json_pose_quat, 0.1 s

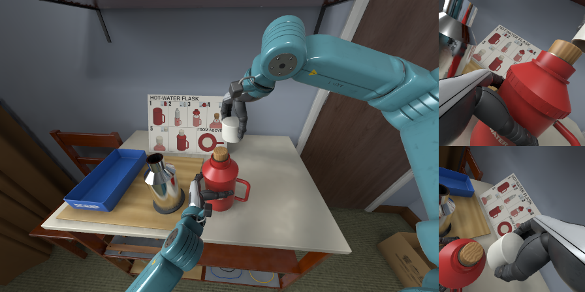R 507 -191 297, 0 0 -100, 99 12 0, 57, tips 15 10 124, 21 82 125, 3 81 125. L 484 -133 107, 37 -89 -27, -93 -38 -1, 96, tips 17 15 122, 22 -101 125, 5 -101 125. Base. Head -20 37. Camera 175 -29 512, 75 -27 -61, -34 -94 0
{"right": {"position": [0.507, -0.191, 0.297], "rotation": [0.001, -0.665, -0.747, -0.002], "gripper": 0.057, "thumb": [0.015, 0.010, 0.124], "index": [0.021, 0.082, 0.125], "middle": [0.003, 0.081, 0.125]}, "left": {"position": [0.484, -0.133, 0.107], "rotation": [0.333, 0.658, -0.448, 0.505], "gripper": 0.096, "thumb": [0.017, 0.015, 0.122], "index": [0.022, -0.101, 0.125], "middle": [0.005, -0.101, 0.125]}, "base": [0.000, 0.000, 0.000], "head": [-0.345, 0.654]}

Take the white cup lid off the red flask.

{"right": {"position": [0.528, -0.238, 0.283], "gripper": 0.042, "thumb": [0.017, 0.043, 0.118], "index": [0.020, 0.060, 0.122], "middle": [0.004, 0.071, 0.123]}, "left": {"position": [0.485, -0.133, 0.103], "rotation": [0.334, 0.663, -0.446, 0.500], "gripper": 0.086, "thumb": [0.013, -0.001, 0.124], "index": [0.020, -0.073, 0.128], "middle": [0.004, -0.085, 0.126]}, "head": [-0.343, 0.654]}
